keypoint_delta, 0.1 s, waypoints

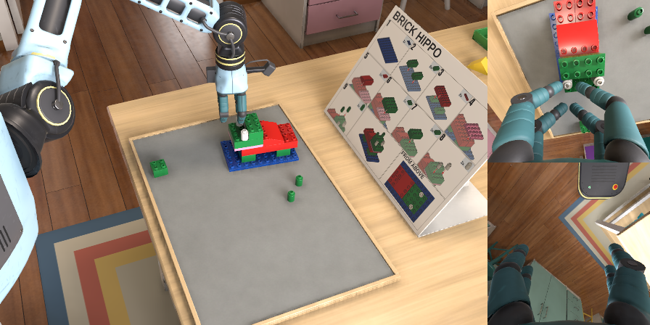R -167 566 40, 0 100 0, 33 0 95, 112, tips 19 -66 131, 19 66 131, -19 66 131, -19 -66 131. L -26 800 971, 0 100 0, 11 0 -99, 17, tips 18 17 130, 19 -16 131, -19 -9 130, -19 9 130. Base. Camera 913, 0 70 72, 100 0 0

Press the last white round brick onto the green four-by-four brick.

R500501499500499500500499500 L523478465502500491499500511t500504501i500495500m500489501r500510500 B501500500
